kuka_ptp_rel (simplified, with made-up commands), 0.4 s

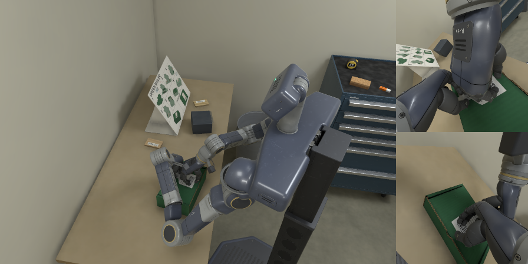R joints 18 40 -79 110 24 -87 35, 365 51 93, -8 -6 -99, 78 62 -10, 18, tips 15 30 124, 23 62 125, 6 64 125, -10 40 66, -21 39 60. L joints 36 43 -65 93 64 -82 -40, 451 54 94, 0 3 -100, -18 98 3, 17, tips 15 -30 124, 24 -63 125, 6 -62 125, -10 -41 64, -22 -39 58. Torso joints 597. Base. Camera -141 816 1241, 39 -62 -68, -83 -55 2

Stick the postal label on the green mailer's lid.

R: PTP_REL {A1 5.15, A2 0.08, A3 -1.56, A4 1.16, A5 1.64, A6 1.05, A7 -2.71}
R: GRIP(21.3)
R: SET_index({index_x -0.2, index_y 1.1, index_z 0.7})
L: PTP_REL {A1 -0.06, A2 0.04, A3 0.02, A4 -0.04, A5 0.01, A6 0.00, A7 0.03}
L: GRIP(17.1)
L: SET_ring({ring_x 0.0, ring_y 0.0, ring_z 0.9})
L: SET_little({little_x 0.3, little_y 0.0, little_z 1.0})
